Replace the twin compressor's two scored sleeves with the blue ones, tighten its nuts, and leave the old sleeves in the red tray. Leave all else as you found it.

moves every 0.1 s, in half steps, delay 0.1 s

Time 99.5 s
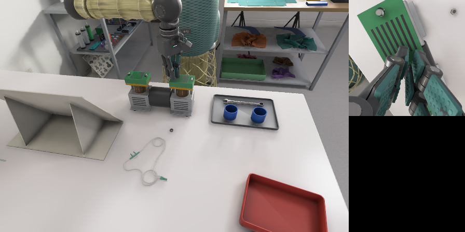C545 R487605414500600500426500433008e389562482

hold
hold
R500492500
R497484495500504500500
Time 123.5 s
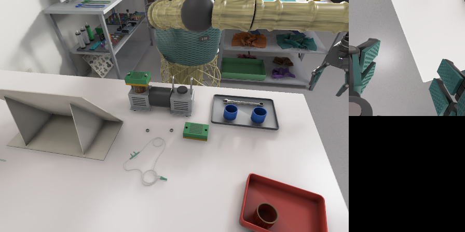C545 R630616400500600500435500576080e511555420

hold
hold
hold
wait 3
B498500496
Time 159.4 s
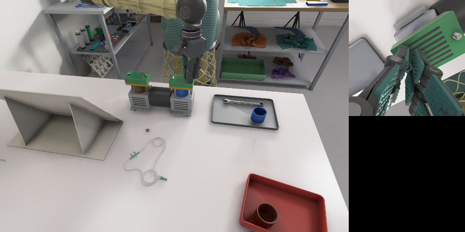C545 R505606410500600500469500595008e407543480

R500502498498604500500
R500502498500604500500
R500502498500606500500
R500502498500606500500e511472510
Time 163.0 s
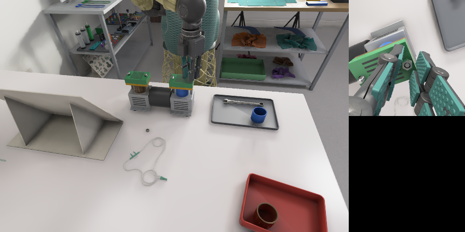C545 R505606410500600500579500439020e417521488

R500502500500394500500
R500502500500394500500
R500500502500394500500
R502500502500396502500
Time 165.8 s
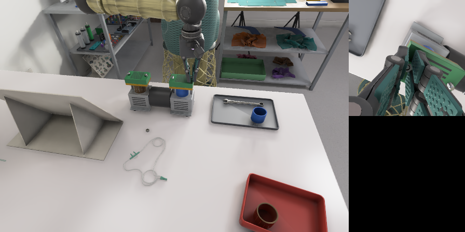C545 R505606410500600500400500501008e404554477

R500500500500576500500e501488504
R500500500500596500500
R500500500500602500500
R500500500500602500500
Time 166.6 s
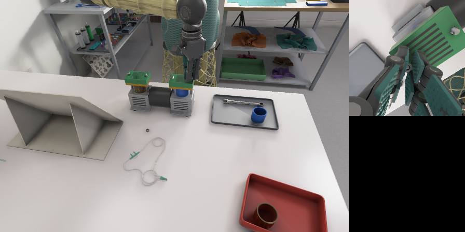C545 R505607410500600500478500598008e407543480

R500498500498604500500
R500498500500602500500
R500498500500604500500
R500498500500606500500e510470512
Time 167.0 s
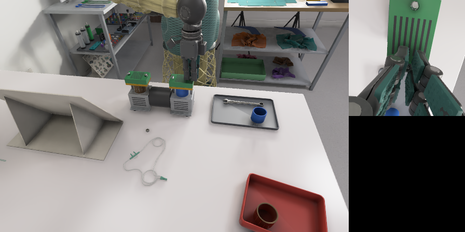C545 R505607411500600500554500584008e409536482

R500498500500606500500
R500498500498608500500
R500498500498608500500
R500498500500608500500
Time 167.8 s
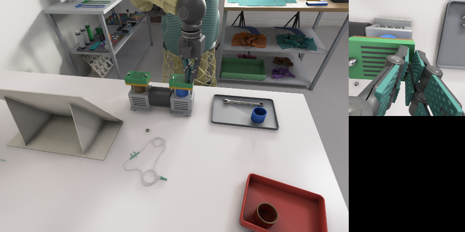C545 R505607411500600500581500441008e418520489

R500496500500608500500
R500496500500608500500
R500496500500608500500
R500496500500606500500
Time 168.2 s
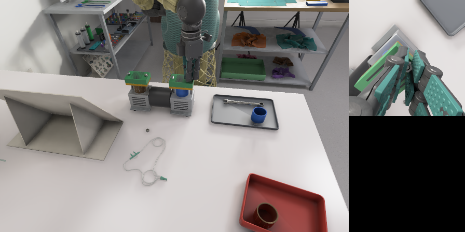C545 R505607411501600500512500401008e426510494

R500496500500606500500
R500496500500590500500
R500496500500548502500
R500496500500514502500
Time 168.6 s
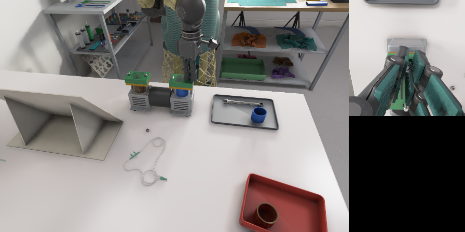C545 R505607411501600500445500417008e435504498

hold
hold
R500496500500500500512
hold
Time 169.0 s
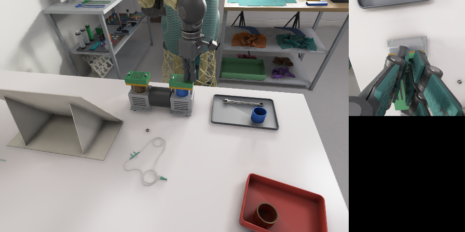C545 R505607411500600500443500418010e435503498

hold
hold
R502500500500482500500
R500500500500442500500
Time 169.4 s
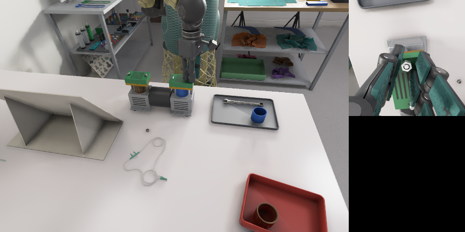C545 R505607411500600500448500415020e434504497

R500500500500408500500
R500502500500396500500
R500502500500396502500
R502502500500394502500
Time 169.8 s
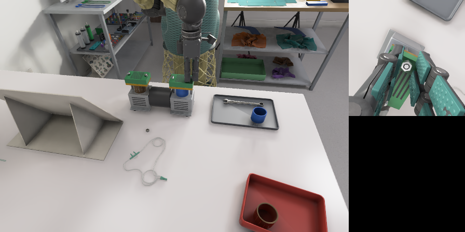C545 R505607411500600500519500402020e425512492

R500500500500394500500
R500500500500394500500
R500500502500394500500
R500502500500394500500
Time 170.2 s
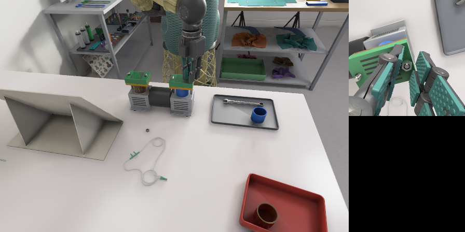C545 R505606411500600500584500446020e417522488

R500502500500394500500
R500500500500394502500
R502500500500396502500
R502502500500396500500
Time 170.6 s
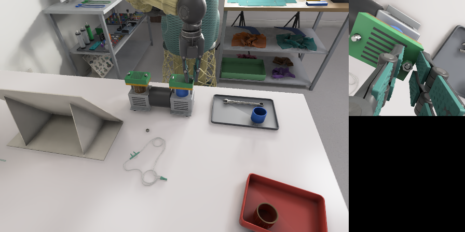C545 R505606410500600500597500523020e412530484

R500502500500394500500
R500500500500394500500
R500500502500396502500
R502500500500396502500
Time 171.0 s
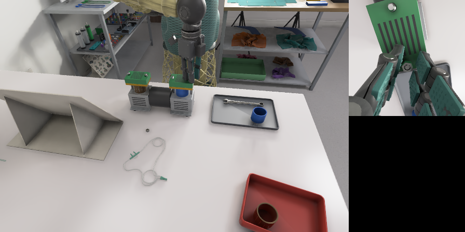C545 R505607410500600499551501586020e408538482

R502500500502394500500
R500500500502396500500
R500502502500394500500
R500500500500394500500
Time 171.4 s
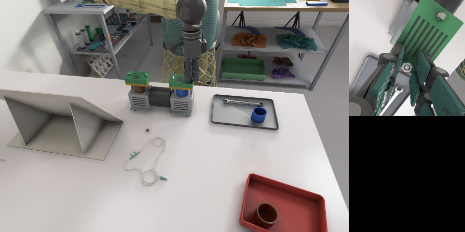C545 R505607411500600500473500596020e406545479

R500500500500394502500
R502500500500398502500
R502500502500400500500
R500500500500400500500
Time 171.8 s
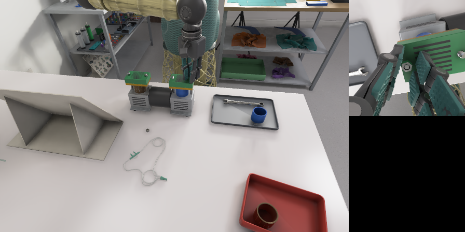C545 R505607411500600500413500549020e405551478

R500500500500410500500
R502502500500446500500
R502500500500482500500
hold
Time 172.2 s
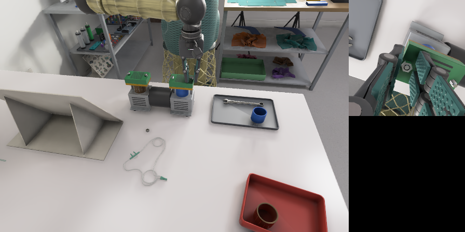C545 R505607411500600500400500508020e404554477

hold
R500500500500500500480
hold
hold
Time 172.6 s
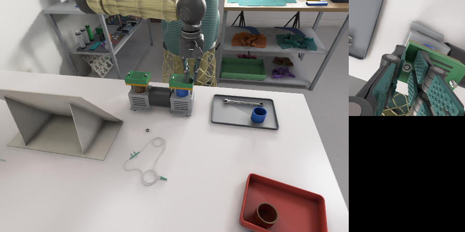C545 R505607410500600500400500508008e404554477

hold
R500500500500510500500
R500500500500548500500e502494500
R500500500500584500500
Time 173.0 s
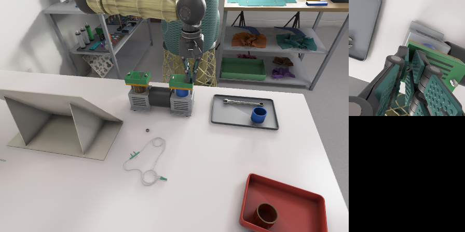C545 R505607410500600500403500523008e404553477

R500500500500598500500
R500500500500600500500
R500500500500602500500
R500500500500604500500
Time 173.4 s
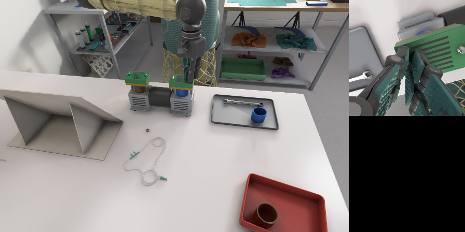C545 R505607410500600500446500584008e406547479

R500498500500604500500
R500498500500604500500
R500498500500606500500e509474509
R500498500500606500500
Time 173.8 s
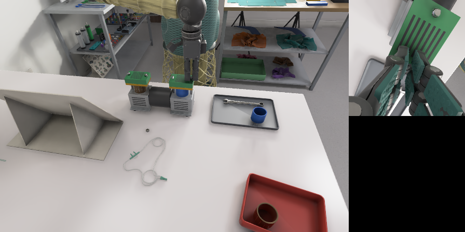C545 R505607411500600500523500597008e407541481

R500498500500606500500
R500498500500606500500
R500498500500604500500
R500498500500606500500
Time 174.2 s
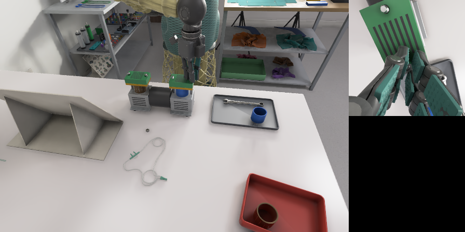C545 R505607411500600500586500551008e410534483

R500498500500606500500
R500498500500606500500
R500498500500606500500
R500498500500606502500
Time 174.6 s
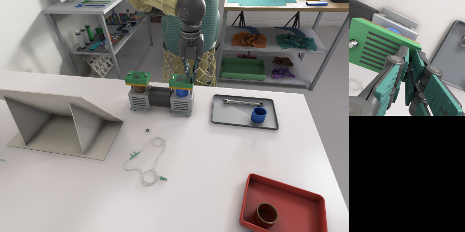C545 R505607411501600500596499473008e414526486

R500498500500604502500
R500498500500606502500
R500498500500606500500
R500496500500604500500
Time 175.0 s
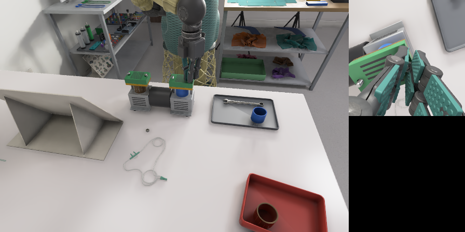C545 R505607411501600500548500412008e421517490

R500496500500606500500
R500496500500604502500
R500496500500606502500
R500496500500600500500
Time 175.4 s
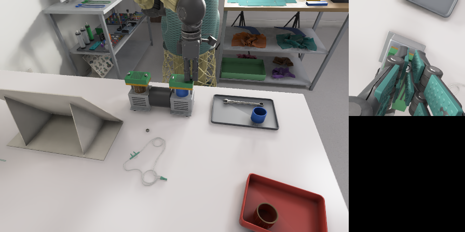C545 R505607411500600500469501405008e430507495

R500496500500564500500
R500496500500524502500
hold
hold
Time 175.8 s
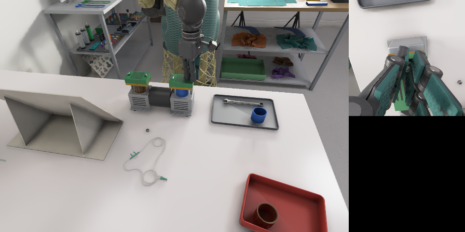C545 R505607411500600500443500418008e435504497

R500496500500500500512
hold
hold
hold
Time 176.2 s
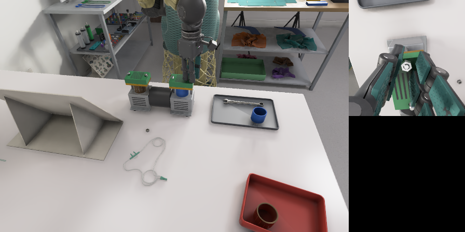C545 R505607411500600500443500418020e435504497

R502500500500494500500
R500500500500458500500
R500500500500418500500
R498502500500400500500
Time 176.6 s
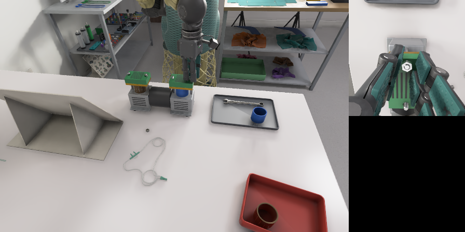C545 R505607411500600500472500404020e430507495

R500502500500394502500
R502502500500394502500
R502502500500396500500
R500500500500396500500
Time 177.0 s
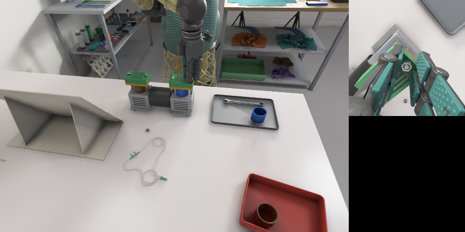C545 R505607410500600500549500413020e421517490

R500500502500394500500
R502500500500394500500
R500502500500394500500
R500502500500396502500
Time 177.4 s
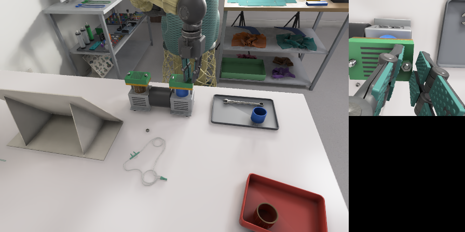C545 R505607410500600500597500475020e414526486

R500500500500394502500
R500500500500394500500
R500500500500394500500
R500502502500396500500
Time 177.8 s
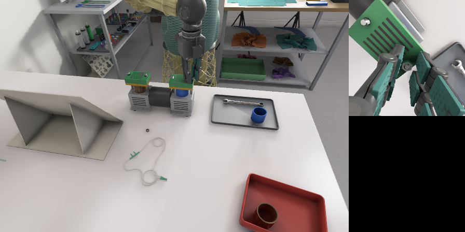C545 R505607410500600500585500553020e410534483

R502500502500396502500
R502500500500396502500
R502502500502394500500
R500502500502394500500
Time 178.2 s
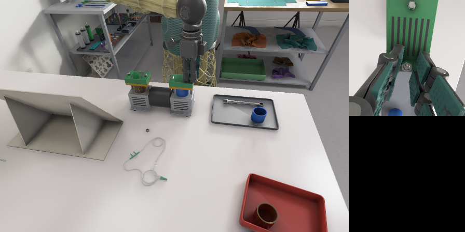C545 R505607411500600500521500598020e407542480

R500500500500394502500
R502498500500394500500
R500502500500396500500
R500502500500396500500
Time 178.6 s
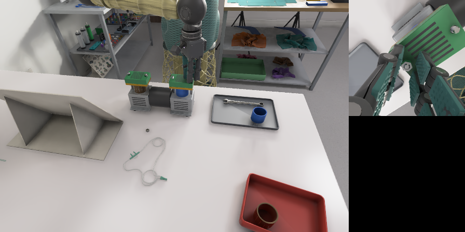C545 R505607410500600500444500583020e405548478

R500500502500400502500
R502498500500400502500e495530491
R502500500500400500500
R500502500500430500500
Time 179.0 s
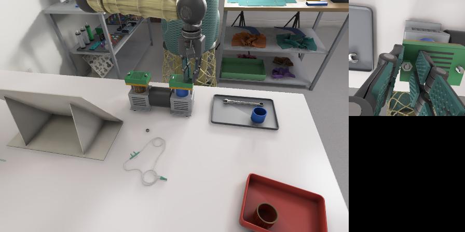C545 R505607411500600500402500520020e404554477

R500500500500470500500
hold
hold
R500500500500502500480
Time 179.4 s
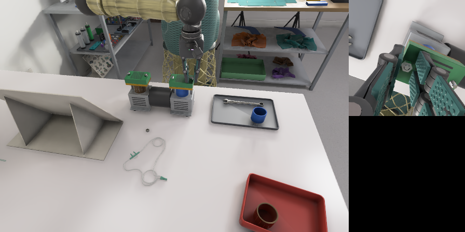C545 R505607410500600500400500507020e404555476

hold
hold
hold
hold
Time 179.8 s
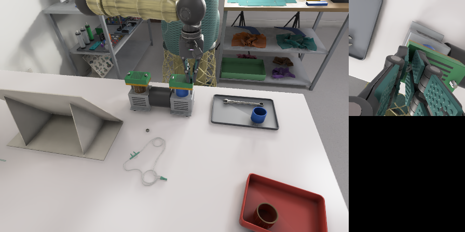C545 R505607410501600500400501508008e404555476

R500500500500530500500
R500500500500572500500
R500500500500594500500
R500500500500600500500
